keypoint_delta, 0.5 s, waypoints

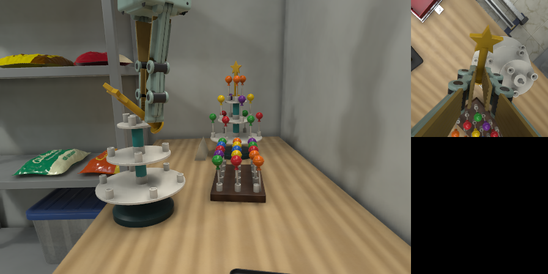R -100 55 475, -9 100 2, -59 -6 81, 12. Base. Camera 296, -1 23 97, 100 3 0

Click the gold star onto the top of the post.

R515462588445482449454485425 B500500500
